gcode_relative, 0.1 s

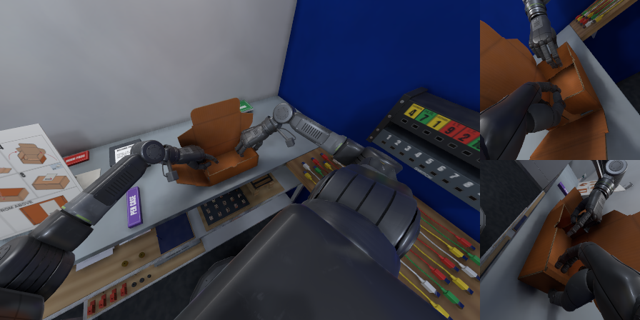R 381 -399 894, 25 -2 -97, 35 94 7, 37, tips 15 21 124, 23 73 125, 6 72 124, -10 41 63, -22 40 57. L 441 -206 886, 1 -17 -98, 8 98 -17, 0, tips 33 -78 94, 29 -110 122, 6 -40 64, -10 -38 59, -22 -38 55. Base. Head -42 49. Camera 59 -55 1403, 47 -44 -77, -67 -74 1

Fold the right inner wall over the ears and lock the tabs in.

T1 G91 G1 X-0.7 Y-1.0 Z-1.9 A-1.7 B-0.6 C0.2 S18.3
T1 M100 (thumb) 0.0 1.9 0.4
T1 M100 (index) 0.0 -1.0 0.0
T1 M100 (middle) 0.0 -1.1 0.0
